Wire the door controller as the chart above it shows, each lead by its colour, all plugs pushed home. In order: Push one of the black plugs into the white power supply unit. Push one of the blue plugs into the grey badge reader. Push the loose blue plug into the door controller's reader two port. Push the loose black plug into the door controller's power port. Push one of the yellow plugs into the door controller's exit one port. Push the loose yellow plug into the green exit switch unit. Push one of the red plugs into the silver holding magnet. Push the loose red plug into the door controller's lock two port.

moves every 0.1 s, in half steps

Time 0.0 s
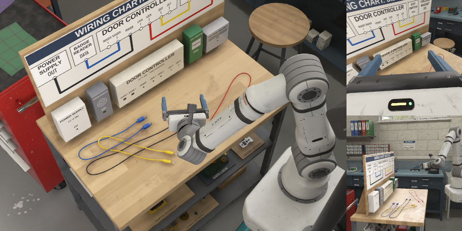C555 R504786477490523597599505509110e575707427

hold
B504500494
B514500480
B525499460
R497504510 B533499444
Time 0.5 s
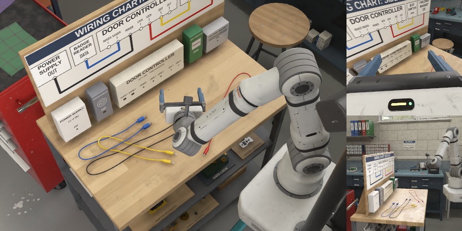C555 R502786487494524597600505505110e571707432

B535499436
B531499436
B520498449
hold
hold
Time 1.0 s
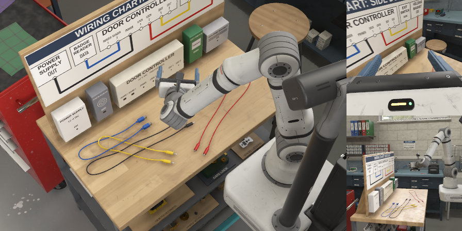C555 R502786507506524597600505492110e563707445

R503496493
hold
hold
hold
hold
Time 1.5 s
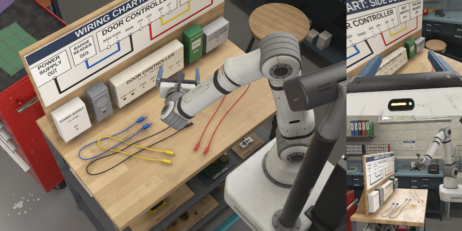C555 R502786506507523597600505492110e563707445

hold
hold
hold
R503518503497506501460 B500500500
R504540506493512502460
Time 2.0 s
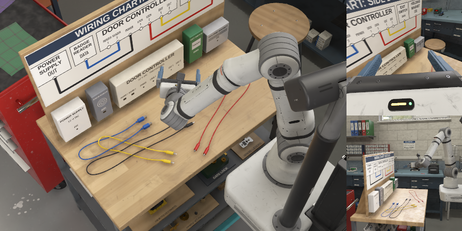C555 R503788507509525596599505489109e562707445

R505562510491520501460
R507574511489524502460
R511586511486530503460
R513596511485532505460
R513606511485534505468
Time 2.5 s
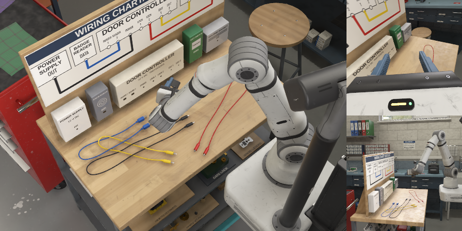C555 R505809510531535588594506465064e545714449

R511614511485536505500
R512618509485538505500
R514618507485538505500
R515618506485536507500
R514616503486536508500
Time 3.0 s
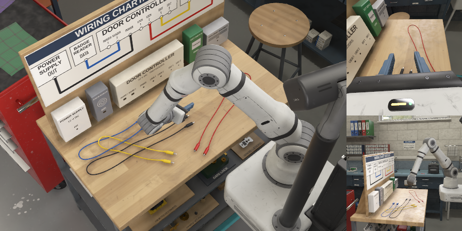C555 R508839512555548569577504436046e523731459

R514612503488536508500
R512606502488534508500
R512594502490532509500
R513584500491528507500
R509568499493522506500
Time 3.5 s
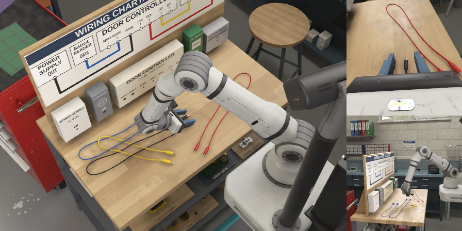C555 R511864512568556546555501417046e512748470

R506552500494516504500
R504528500497510503500
hold
R500500500
R500500500
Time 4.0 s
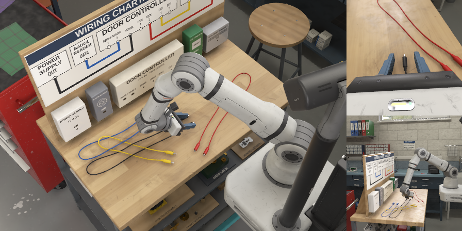C555 R512869512570558541550501413046e509753473

R500502500500500500480
R500504500
R498508499500498500500
R498512499
R500512500
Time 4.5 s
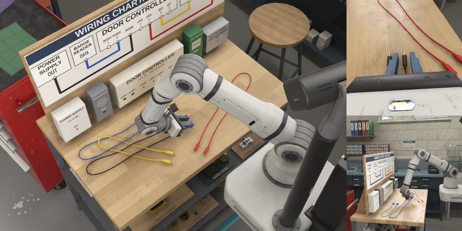C555 R511872512570558542551501414026e509754473

R500510500
R500510500
R500512500
R500512500
R500512500
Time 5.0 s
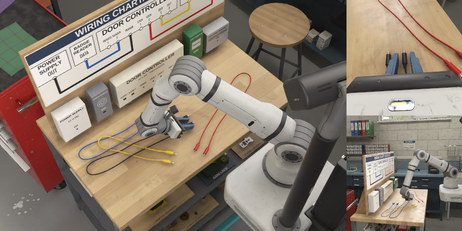C555 R511874512570558542551501414026e507757474

R501512498
R501512498
R500500500
hold
hold
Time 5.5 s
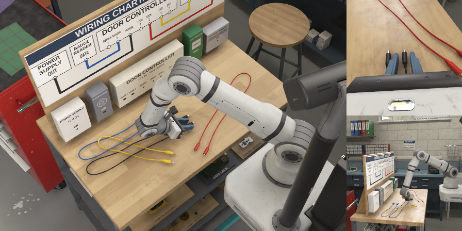C555 R511875512570558542551500414026e507758474

hold
hold
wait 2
R501500498499500502474
hold
hold
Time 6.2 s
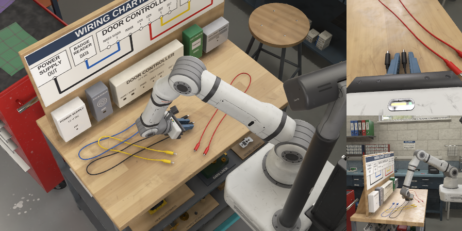C555 R511875512569559541551501414015e507757474

hold
hold
hold
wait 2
R502490501
R500480500500498500500
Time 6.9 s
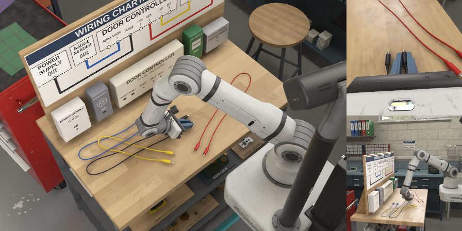C555 R511874512569559542551501414011e508757474

R488472498501490498500
R476470495501480498500
R462466492501472498500
R453466489501464498500
R441470486501462498500
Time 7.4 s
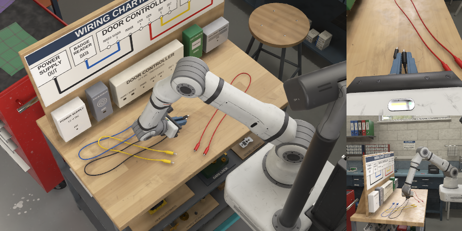C555 R503866510559558556569500428011e509751467

R430474482500460500500
R422478479499460502500
R417482477499458502500
R414486474499460502500
R410488473499460502500
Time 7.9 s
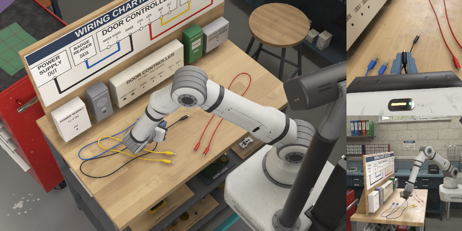C555 R482861505536559573590500456011e508748456

R406490471499460502500
R402492470499460502500
R400496469499460502500
R400496469499460502500
R400496469501458503500
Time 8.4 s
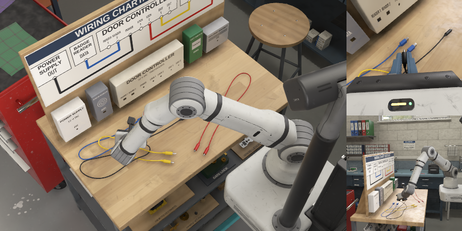C555 R457859497508559580599501490011e506750448

R400496471501458503500
R400498471499460502500
R401498474499460502500
R404496477499458502500
R407496480499458502500
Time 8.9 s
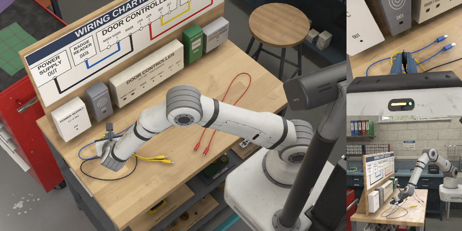C555 R432858490478559578597502526011e504753444

R413498487499460502500
R417498493500460500500
R425496502500462500500
R433496507501464498500
R446496512503470499500
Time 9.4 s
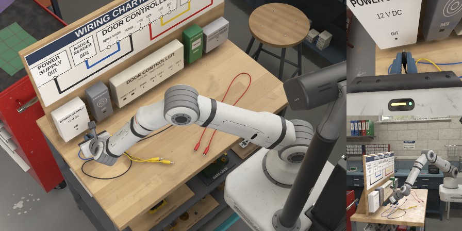C555 R412858489455559567583501556011e502756446

R459498512503476499500
R478498509500486500500
hold
hold
hold
hold
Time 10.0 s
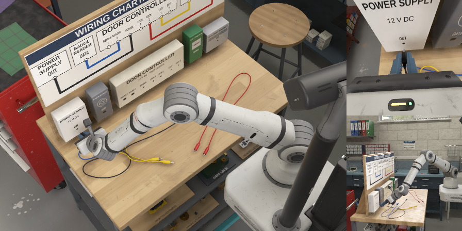C555 R408858490449558563578500562011e502757449

hold
hold
R497498503
R495498509
R492498510
R492498510
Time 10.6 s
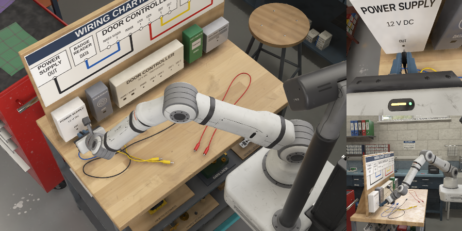C555 R407857492449558563578501562011e502758450

R493498508
R495500509
R492500510
R492500510
R492498510
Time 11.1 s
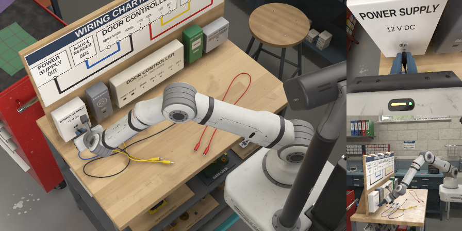C555 R405857494449559563578500562011e501759451

R494498511
R491498512
R491498514502500501500
R490498515
R487498517
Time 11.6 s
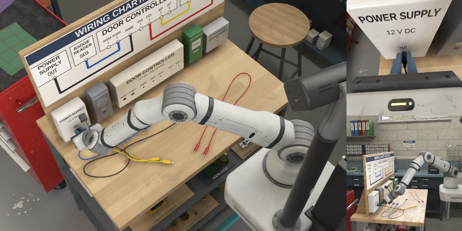C555 R404857496450559563578500563011e501760452

R487498519
R487498519
R483498522
R499502504500500500500
R499500504501500503500
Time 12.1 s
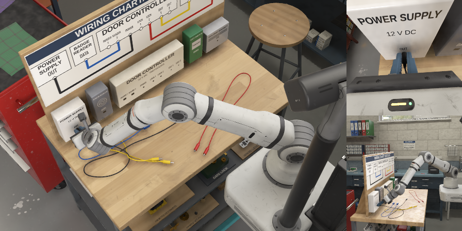C555 R404857496450560563578500563011e501760452

hold
hold
hold
hold
R499498502502500501535
hold
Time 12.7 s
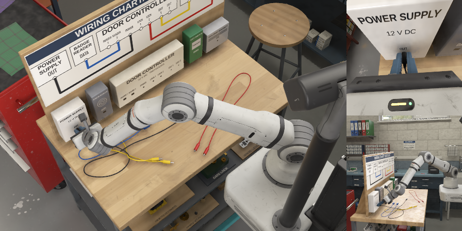C555 R404857496449559563578500563011e501760452

R500496500
R503492499
R504482495
R507474492499502502500
R519476488499510502500
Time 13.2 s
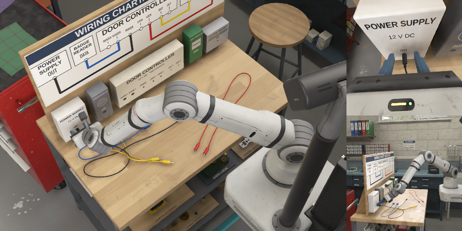C555 R405853495449558564579501562046e502758451

R533482485499520502500
R543486482499530502500
R552490481499536502500
R559496484500540500500
R563500485500540500500
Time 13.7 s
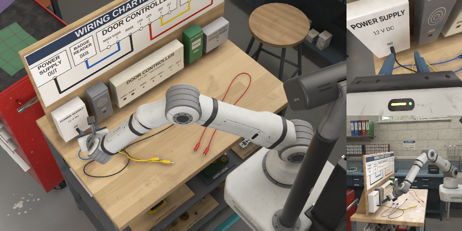C555 R417851491469558575593502537046e503754445

R565502492501540498500
R564502500501542498500
R564504511501542498500
R563506519501542498500
R561510525501540496500
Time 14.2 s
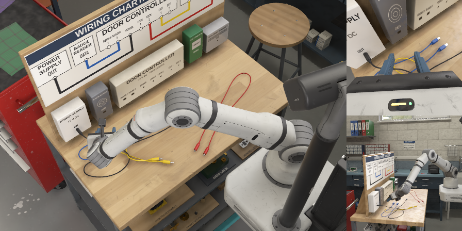C555 R434852492498558581600501502046e503755443

R559512531501540496500
R556514534501540496500
R554514537501542496500
R553516541503542497500
R550520542503540497500
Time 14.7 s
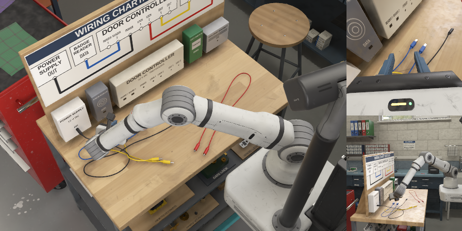C555 R448856502528556578594499467046e500761449

R548524543503540499500
R546526543501540498500
R541530543501540498500
R538530542501540498500
R534530540502538501500
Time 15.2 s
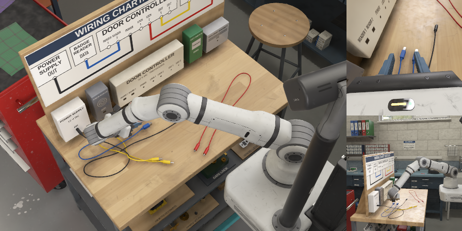C555 R458863513554555563577498436046e497772460

R528528538502536501500
R519526535501532503500
R511522528501526503500
R505512515501514503500
hold
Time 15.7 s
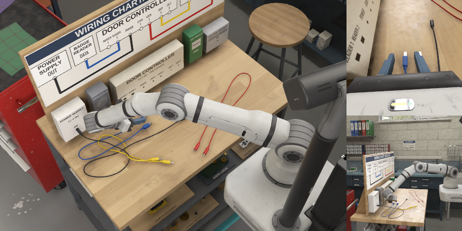C555 R462868520566556551561500421046e496783469

hold
R500500500500500500500
hold
R500504500500502500481
R501508498500506500500
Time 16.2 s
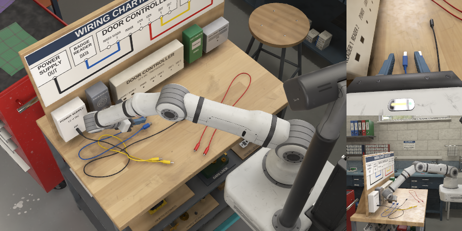C555 R462869519566556550560500420043e496784469

R501518498
R500526500
R500526500
R500518500
hold
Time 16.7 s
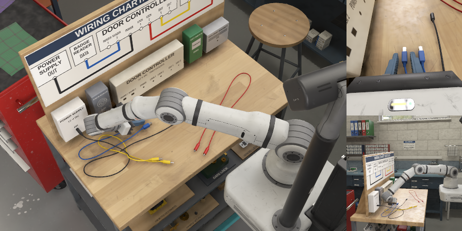C555 R462874519567556549559500419027e495789470

hold
R500500500
R500500500500500500473
hold
hold
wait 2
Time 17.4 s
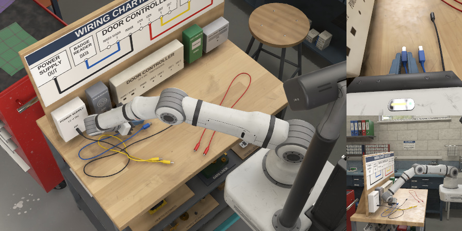C555 R462874519567556549559500419013e495789470

hold
hold
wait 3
R500490500
R500482500499500502500
R499474497495494513500
